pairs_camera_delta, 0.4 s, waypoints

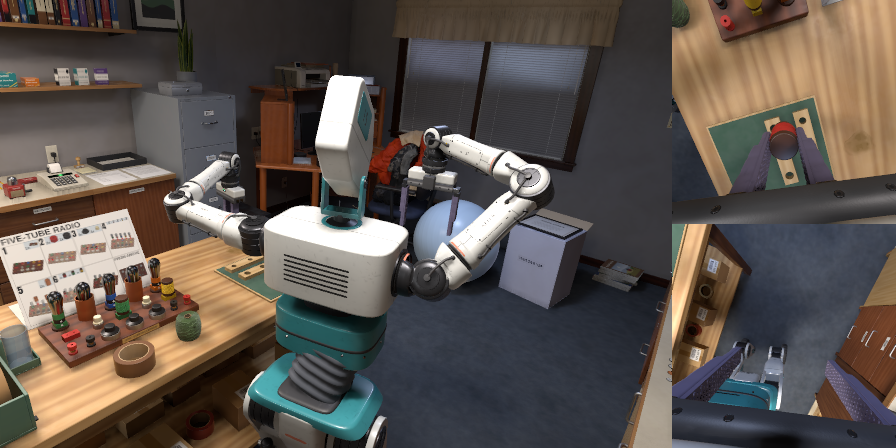R 263 5 1307, -5 93 37, 90 21 -38, 128. L -394 13 1691, -5 92 38, -67 -32 67, 36. Base. Camera 884, 5 -93 -37

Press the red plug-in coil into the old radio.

R: position x=+0 y=+0 z=+0 rotation rx=+0.0 ry=+0.0 rz=+0.0 | L: position x=-123 y=+27 z=-80 rotation rx=-0.3 ry=-0.1 rz=+0.1 grip=-36 | base forward=+0 left=+0 turn_left=+0.0
